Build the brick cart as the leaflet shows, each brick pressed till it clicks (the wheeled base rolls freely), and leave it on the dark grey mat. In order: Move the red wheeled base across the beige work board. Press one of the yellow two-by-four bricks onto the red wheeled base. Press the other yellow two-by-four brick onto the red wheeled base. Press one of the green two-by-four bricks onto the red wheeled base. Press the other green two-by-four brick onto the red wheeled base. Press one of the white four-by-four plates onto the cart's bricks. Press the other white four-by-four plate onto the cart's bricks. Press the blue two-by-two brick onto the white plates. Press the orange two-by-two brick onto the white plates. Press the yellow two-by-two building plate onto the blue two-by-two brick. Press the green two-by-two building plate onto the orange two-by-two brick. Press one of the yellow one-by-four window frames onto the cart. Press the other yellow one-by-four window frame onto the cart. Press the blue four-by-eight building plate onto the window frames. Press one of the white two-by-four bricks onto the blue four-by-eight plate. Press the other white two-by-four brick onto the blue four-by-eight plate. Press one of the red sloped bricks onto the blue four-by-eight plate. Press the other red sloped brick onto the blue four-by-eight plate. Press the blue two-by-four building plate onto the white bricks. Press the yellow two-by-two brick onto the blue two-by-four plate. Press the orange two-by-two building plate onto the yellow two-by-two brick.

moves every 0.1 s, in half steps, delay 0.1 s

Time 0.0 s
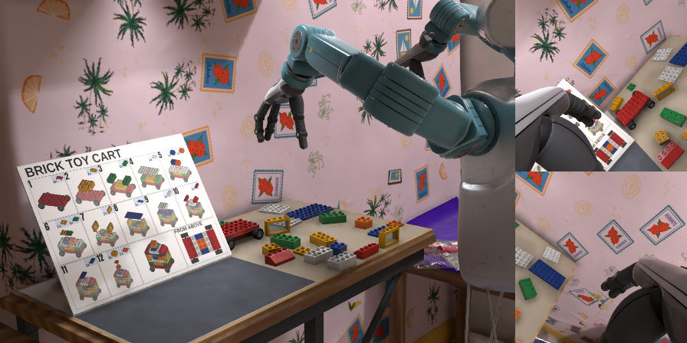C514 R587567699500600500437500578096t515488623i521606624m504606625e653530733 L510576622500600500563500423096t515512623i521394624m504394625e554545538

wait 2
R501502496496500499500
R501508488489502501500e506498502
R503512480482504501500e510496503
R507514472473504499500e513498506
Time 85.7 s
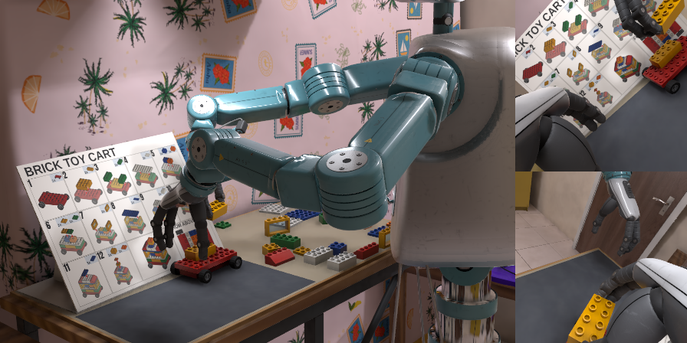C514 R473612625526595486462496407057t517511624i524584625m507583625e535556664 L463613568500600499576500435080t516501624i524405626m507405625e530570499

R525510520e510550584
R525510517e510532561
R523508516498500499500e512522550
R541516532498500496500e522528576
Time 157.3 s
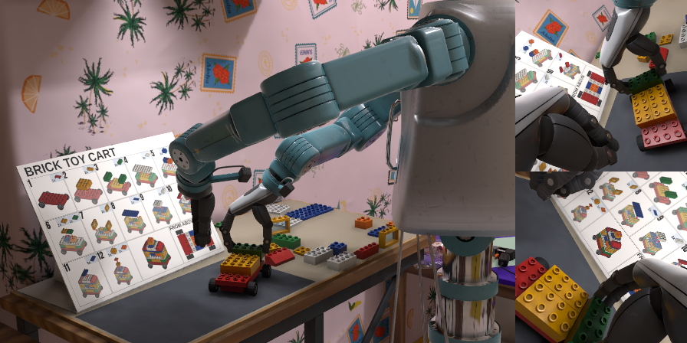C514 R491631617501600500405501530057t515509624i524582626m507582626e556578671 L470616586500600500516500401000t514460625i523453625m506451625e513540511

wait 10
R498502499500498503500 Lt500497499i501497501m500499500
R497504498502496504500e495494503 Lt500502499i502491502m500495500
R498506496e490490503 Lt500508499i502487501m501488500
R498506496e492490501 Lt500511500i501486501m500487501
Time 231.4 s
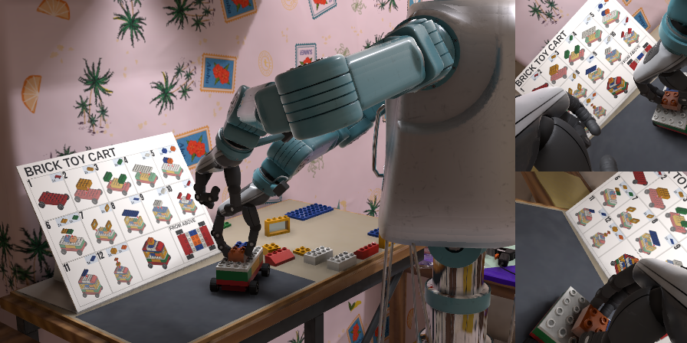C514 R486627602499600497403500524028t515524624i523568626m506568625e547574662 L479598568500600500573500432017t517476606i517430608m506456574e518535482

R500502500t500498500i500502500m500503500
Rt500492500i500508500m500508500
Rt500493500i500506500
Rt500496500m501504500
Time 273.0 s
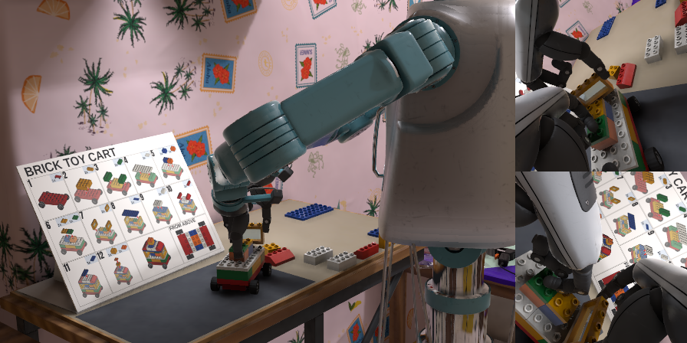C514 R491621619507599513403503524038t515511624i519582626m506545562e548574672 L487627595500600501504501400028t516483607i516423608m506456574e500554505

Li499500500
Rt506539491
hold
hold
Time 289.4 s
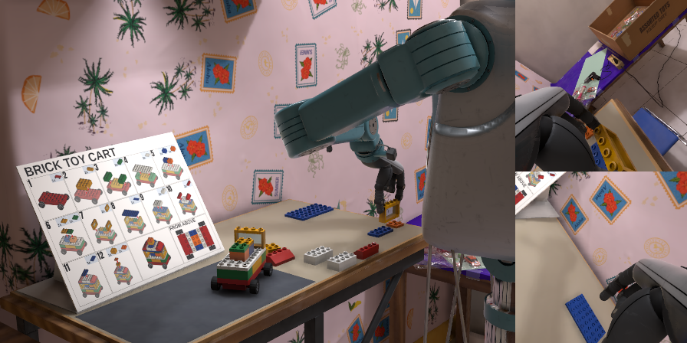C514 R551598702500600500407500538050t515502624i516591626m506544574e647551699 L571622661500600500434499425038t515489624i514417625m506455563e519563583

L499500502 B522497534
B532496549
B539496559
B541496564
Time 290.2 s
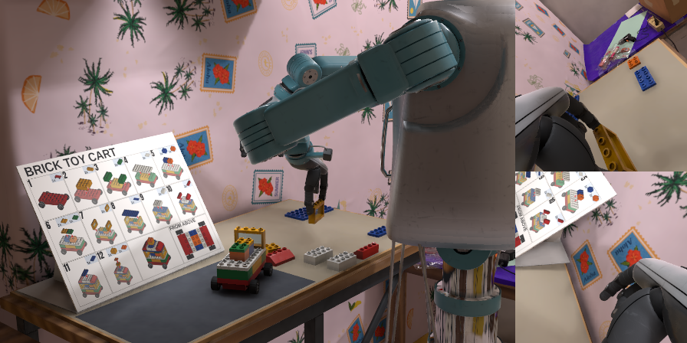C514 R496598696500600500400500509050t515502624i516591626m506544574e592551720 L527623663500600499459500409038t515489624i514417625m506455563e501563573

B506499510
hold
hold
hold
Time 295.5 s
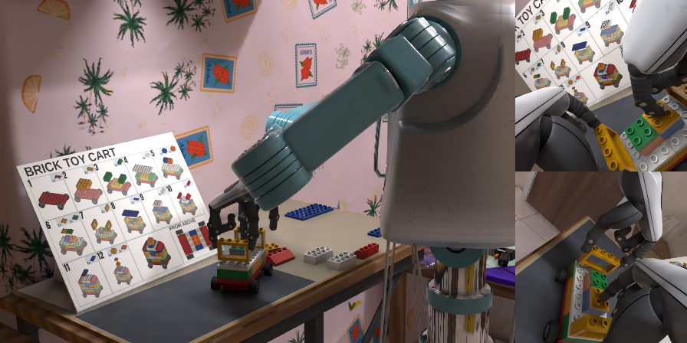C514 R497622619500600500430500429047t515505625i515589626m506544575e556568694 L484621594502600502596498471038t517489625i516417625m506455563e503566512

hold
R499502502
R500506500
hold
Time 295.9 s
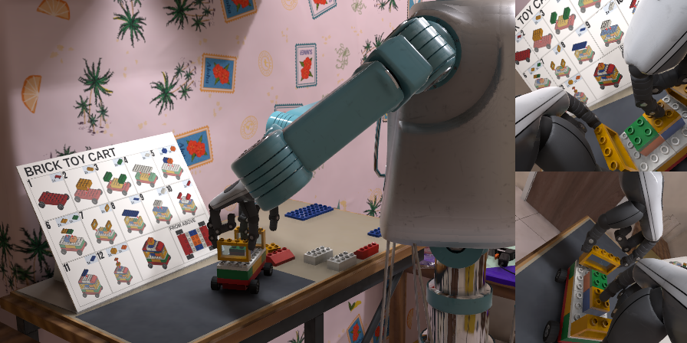C514 R497623619500600500430500429047t515505625i515590626m506544575e557568694 L484621594502600502596498471038t517489625i516417625m506455563e503566512

hold
hold
Ri500499500 L497504498496500502500
L495508496495502503500
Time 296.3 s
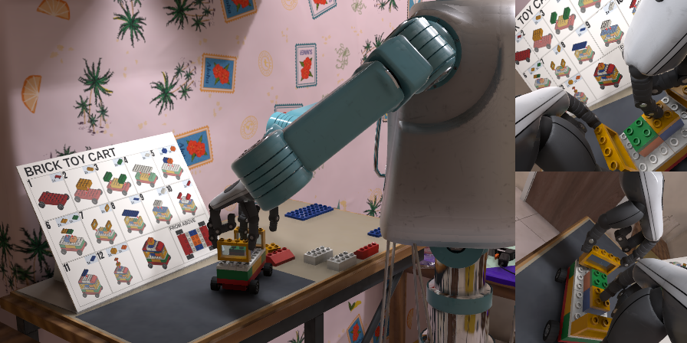C514 R497623619499600500430499429047t515505625i515590626m506544575e557568694 L484621594502600502596498471038t517489625i516417625m506455563e503566512

Ri499498499 L497506498
L498504499
L498504499
L498508499
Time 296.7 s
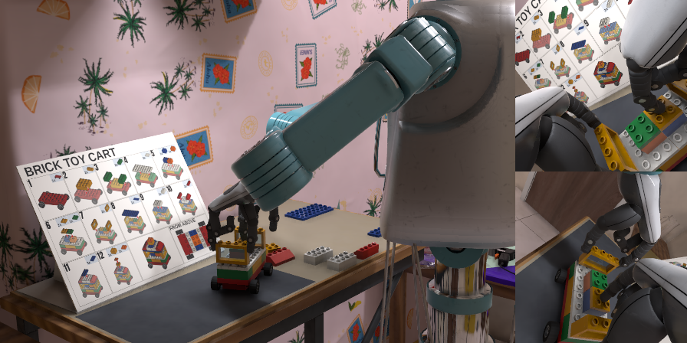C514 R497623619499600500430499429046t515505625i515589625m506544575e557568694 L484622593501600499596499471038t517489625i516417625m506455563e503566512

L500512500t502461490
L500518500e499500504
Ri501501501 L500526500
L501530498498500499500
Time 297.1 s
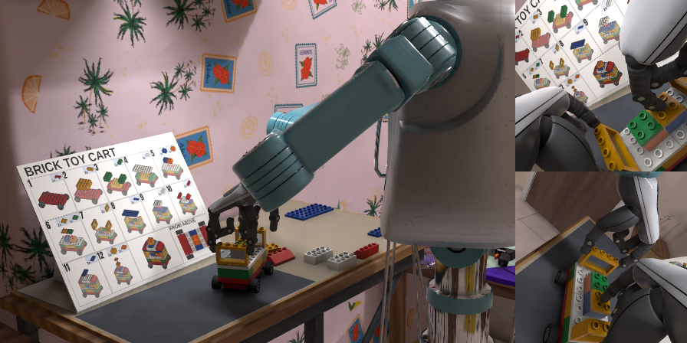C514 R497623619499600500430500429046t515505625i514587625m506544575e557568694 L483623593501600500596499471038t517489624i516418625m506455563e503566513

hold
Ri502504500
Ri502505500 L500502500
L500494500
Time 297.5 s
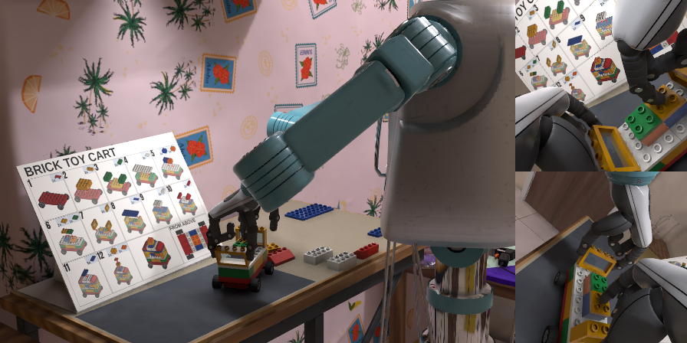C514 R497623619499600500430499429045t515504625i514586626m506544575e557568694 L483625593501600499596499471038t514489624i516418625m506455563e503567513

Ri502505500 L502494501
R500504500i501504500 L502496501
Ri500504500
L500498503
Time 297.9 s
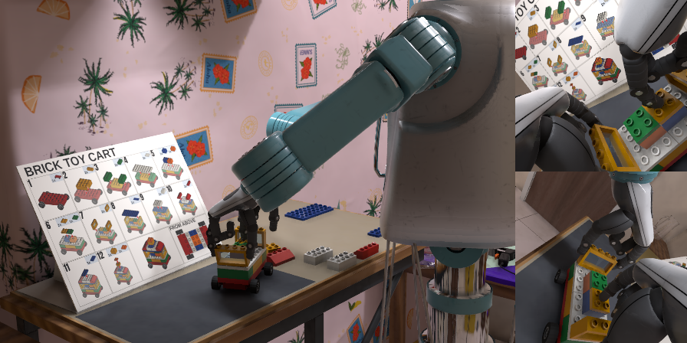C514 R497623619499600500430499429047t515504625i516589626m506544575e557568694 L483625593501600499596499471038t515489624i516418625m506455563e503566513

hold
Ri499503499
Lt505460490i503538490
Ri499503499
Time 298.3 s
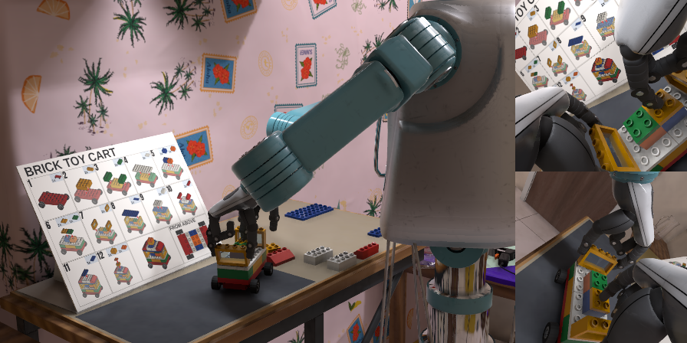C514 R497623619499600500430499429047t515504625i516590626m506544575e557568694 L483625593501600499596499471038t515489624i516418625m506455563e503566513

L501500506
L501500508
L501500508
L502502507
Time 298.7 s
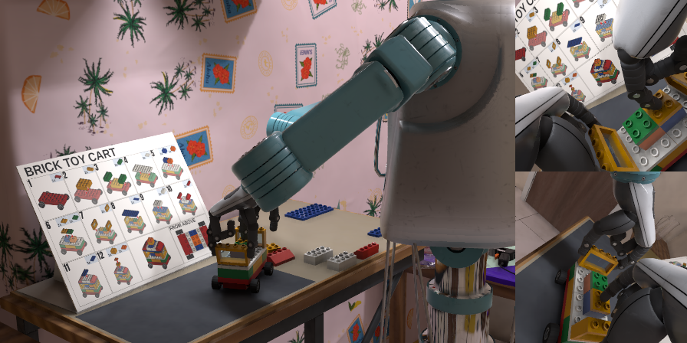C514 R497623619499600500430499429047t515504625i515589625m506544575e557568694 L484624594501600499596499470038t514489624i514418625m506455563e503567514

hold
L500502503
hold
Ri500506500
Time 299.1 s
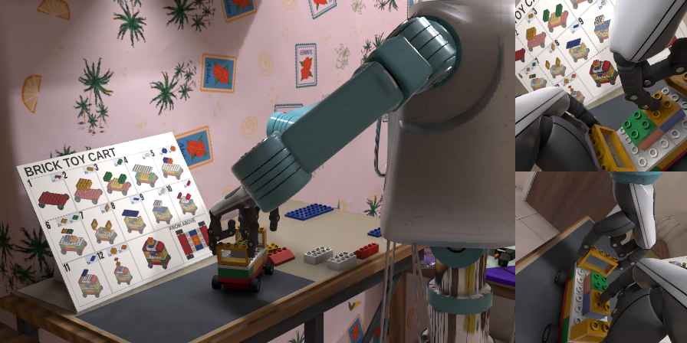C514 R497623619499600500430499429046t515504625i515588625m506544575e557568694 L484624594501600499596499470038t514489624i514418625m506455563e503567514

hold
L499508502
L499514502
Ri501507500 L500520503
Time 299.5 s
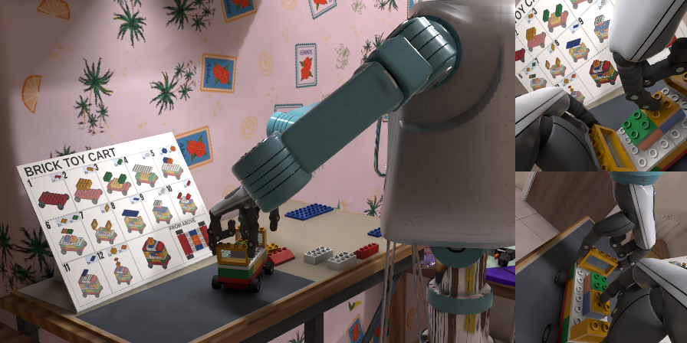C514 R497623619499600500430499429046t515504625i515588626m506544575e557568694 L484625594501600499596499470038t514489624i514418625m506455563e503567514

L502524501t507460490
Ri501507499 L500524500
Ri500505499
L500512497t503460490
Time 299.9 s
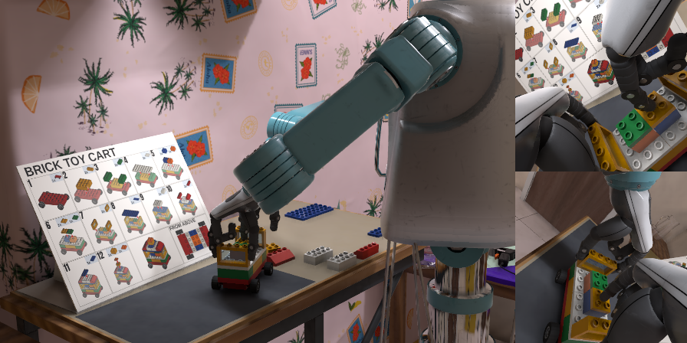C514 R497623619499600500430499429047t515504625i515590626m506544575e557568694 L484626595500600500596500470038t515490624i514418625m506455563e503568515

L500502497
Ri500504499 L500500497
hold
hold
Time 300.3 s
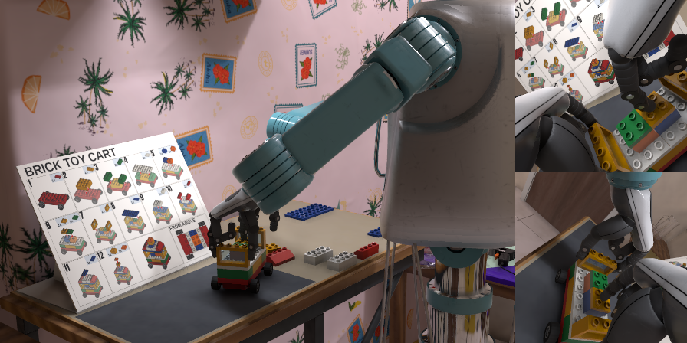C514 R497623619499600500430499429048t515504625i515591625m506544575e557568694 L484626594501600499596499471038t515489624i514418625m506455563e503568514

Ri500503500
Ri500502500
R497496500 Lt502475496i503524496
R497480500 Lt500496500i500504500
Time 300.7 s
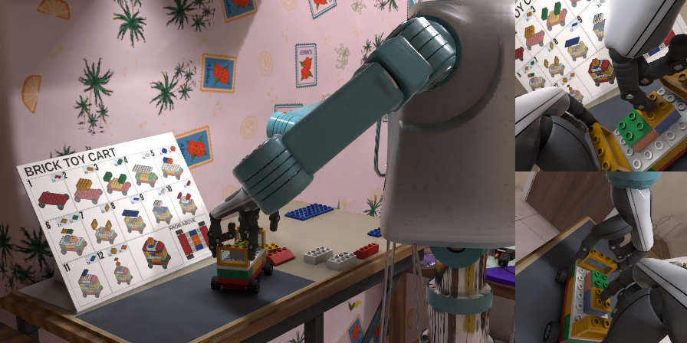C514 R497623619499600500430499429048t515504625i516591625m506544575e557568694 L484626594501600499596499471038t515489624i514418625m506455563e503568514

R498464499i499501500 Lt500501500i500499500
R500458500i500499500 Lt500501500i500499500
R500468500i500497500 Lt500502500i500499500
R501482498 Lt500502500i500498500
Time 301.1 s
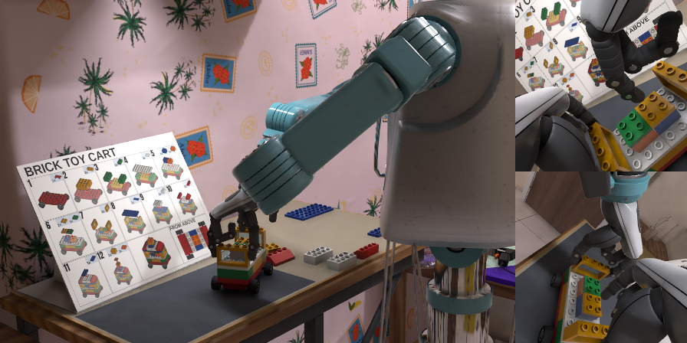C514 R497617619500600500430500429048t515504625i515592625m506544575e556565695 L484626594501600499596499471041t514492624i514415625m506455563e503568514

Ri500498500 Lt500508499i500493500m500501503
R500500500 L500500500t500507500i501490500m500501506
Lt500505500i501494500
Lt500501500i501500500m500500506
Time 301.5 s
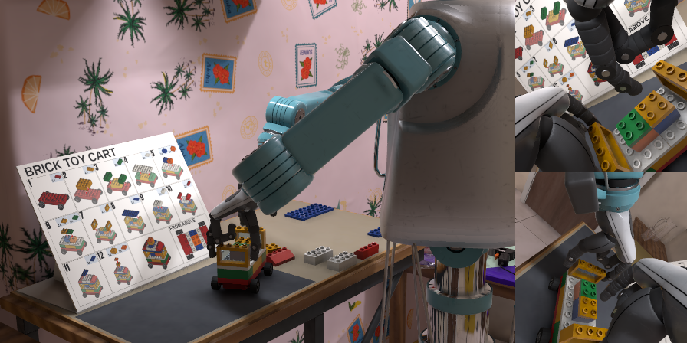C514 R497615619500600500430500429047t515504625i515590625m506544575e555564696 L484626594501600499596499471050t515497624i514409625m506456565e503568514

Lm500500506
Lm500500505
hold
Lt500499500
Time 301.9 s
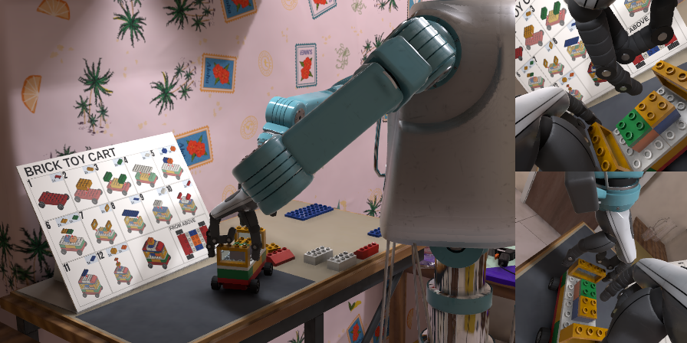C514 R497615619500600500430500429047t515504625i515590625m506544575e555564696 L484626594501600499596499471051t515498624i515409625m506456573e503568514

Rt500499500i500501501 Lm500500501
Rt500494500i500506500
Rt500488500i500512500
Rt500485498i500514498
Rt500489498
hold
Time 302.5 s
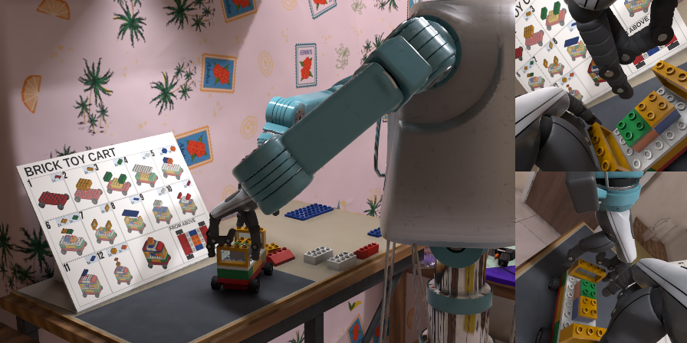C514 R497615619500600500430500429064t515494625i515602625m506544575e555564696 L484626594501600499596499471050t515498624i515409625m506456574e503568514

hold
hold
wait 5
R509498530500506500500t500509502i500495501 L498474493500494500500
R519496566500512500500t500515502i500490501 L498448480500490500500
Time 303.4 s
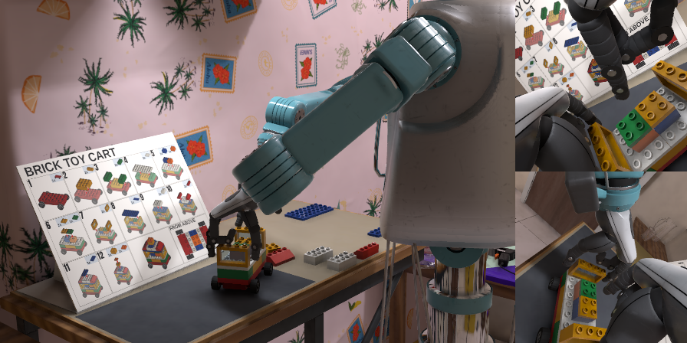C514 R497615619500600500430500429070t515488623i515603625m506544575e555564696 L484626594501600499596499471050t515498624i515409625m506456574e503568514

R529494596498518499500t500515499i500488500e558486571 L493444454500482500500e497466465
R535492611498520499500t500512495i500493499 L490458429500478503500e509460446
R537492618500522500500t500510489i500493492 L487478416500478503500
R537492621500522500500t500511484i500489484 L489492417500482500500
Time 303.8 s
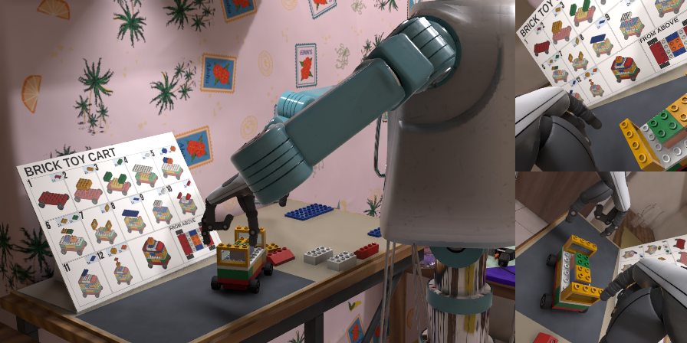C514 R502613637500600500422500437047t515504623i515590625m506544575e567562709 L483616585500600500598500482050t515498624i515409625m506456574e503562507

R538494624501522498500t501510487i501489483 L490500429500486500500
R538496624501524498500t501512491i501490488 L492502443500488500500
R537506621500524500500t501508497i501495498 L494502465
R537516621500524500500t500505498i501495498m500500498
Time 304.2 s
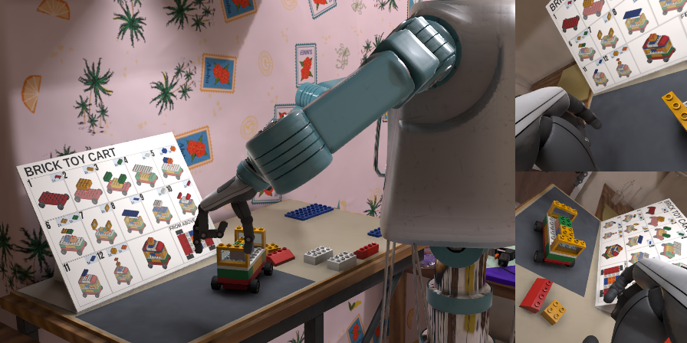C514 R510612663500600500413500452028t516517608i516577608m506544575e587557722 L480615570500600500600500493050t515498624i515409625m506456574e509555495

R537530621501524498500t500499500i500498500m500500499
R535542617501524498500t500501500i500496499
R534546616500522500500m500500501e557476512
R535548614500522500500t500502500
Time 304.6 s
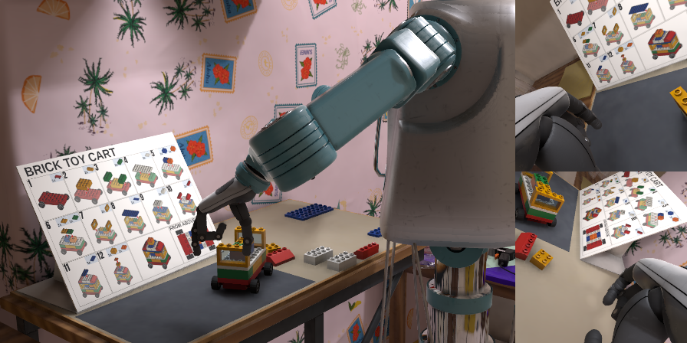C514 R518618689500600500405500468022t517521606i517573608m506544574e604552727 L480615569500600500600500494050t515498624i515409625m506456574e510554494

R535548614500524500500t500505498i501494498m500500499
R535548611501524498500t501511496i502488495m500500497
R531544603501524498500t500501500i500498500m499500500
R528542588500522500500t500497501i499504502m500500501
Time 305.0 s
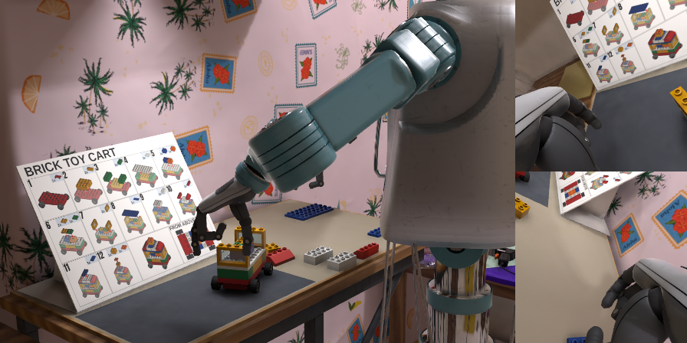C514 R525628713500600500401500484013t517526605i518566606m506544573e613548728 L480615569500600500600500494050t515498624i515409625m506456574e510555494

R519546563500516500500m500500502
R512550537500512500500t500497501
R505534517
Ri500501500
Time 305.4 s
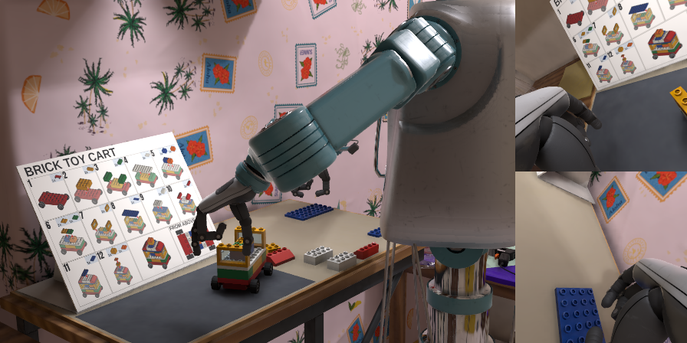C514 R530637727500600499400500497017t517524606i517569608m506543574e614550727 L480615569500600500600500494050t515498624i515409625m506456574e510555494

hold
hold
R498518503503500500500
R495536506
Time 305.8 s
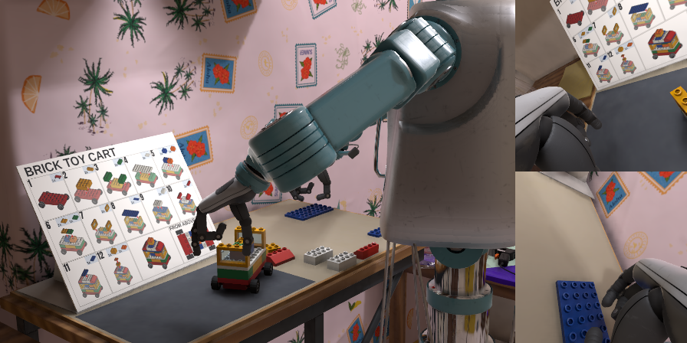C514 R530639727500600499400500498018t517524606i517570608m506543574e614551727 L480615569500600500600500494050t515498624i515409625m506456574e510555494

R496540502
R499530502
R500516503
hold
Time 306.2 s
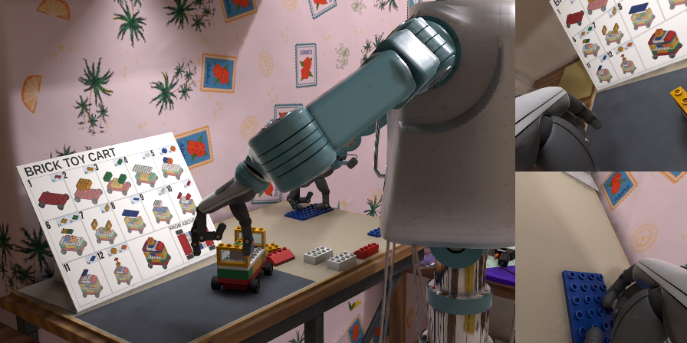C514 R529646728500600500400500498017t517524606i517570607m506543574e611555726 L480615569500600500600500494050t515498624i515409625m506456574e510555494

hold
hold
Rt500505501i500496501
hold
Rt500500501i500496500
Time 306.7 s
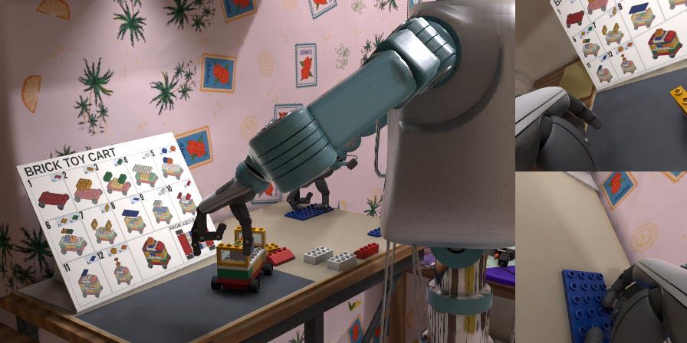C514 R529646728500600501400500498017t517524606i517569607m506543574e610555726 L480615569500600500600500494050t515498624i515409625m506456574e510555494

Ri500499500
Rt500506498i501493497m500500499
R501506498t501514495i503488494m500500497
Rt501519492i503484491
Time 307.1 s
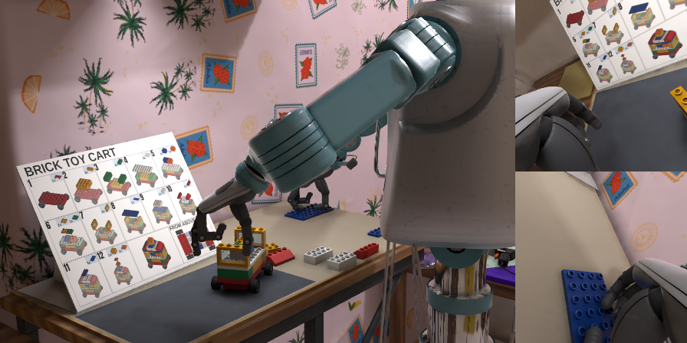C514 R529646728500600501400500498015t517524607i517567608m506543574e610555726 L480615569500600500600500494050t515498624i515409625m506456574e510555494

Rm500500497
Rt501519492i503482491m500500497
Rm500500497
Rm500500497
